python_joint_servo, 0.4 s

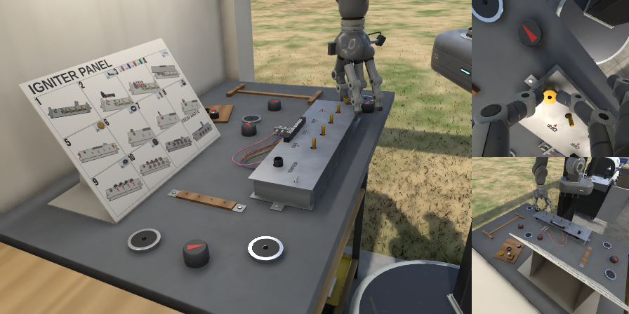R joints 53 21 10 141 -17 22 -148, 299 -232 74, -1 0 -100, -33 94 0, 16, tips 0 -22 174, 30 94 176, 0 18 176, -30 94 176. Torso joints 828. Base. Camera 538 795 428, 8 -89 -46, -100 -5 -8
arm.servo_j([0.928, 0.364, 0.169, 2.463, -0.292, 0.381, -2.589])
arm.gripper.move(0.016)
arm.move_thumb(0.000, -0.022, 0.174)
arm.move_index(0.030, 0.094, 0.176)
arm.move_middle(0.000, 0.018, 0.176)
arm.move_ring(-0.030, 0.094, 0.176)
torso.move(0.828)
base.move(0.000, 0.000, 0.000)

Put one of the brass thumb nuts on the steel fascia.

arm.servo_j([0.761, 0.359, -0.006, 2.464, -0.080, 0.374, -1.995])
arm.gripper.move(0.002)
arm.move_thumb(0.000, 0.004, 0.163)
arm.move_middle(0.000, -0.019, 0.156)
